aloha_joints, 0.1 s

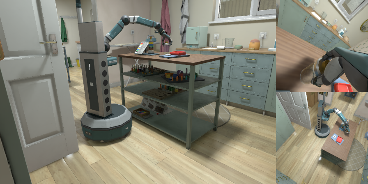R joints 40 37 69 37 0, 608 -434 924, 0 0 -100, 77 -64 0, 58, tips 15 8 124, 21 80 125, 4 81 125. Torso joints 460. Base. Camera -1295 -1372 1050, 77 55 -30, 57 -82 -4
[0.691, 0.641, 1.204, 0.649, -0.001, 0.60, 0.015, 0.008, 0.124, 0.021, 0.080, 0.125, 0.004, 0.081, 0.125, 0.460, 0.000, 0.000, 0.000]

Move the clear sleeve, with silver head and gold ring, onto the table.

[0.691, 0.644, 1.206, 0.645, -0.001, 0.47, 0.015, 0.007, 0.124, 0.021, 0.081, 0.125, 0.004, 0.082, 0.125, 0.460, 0.000, 0.000, 0.000]
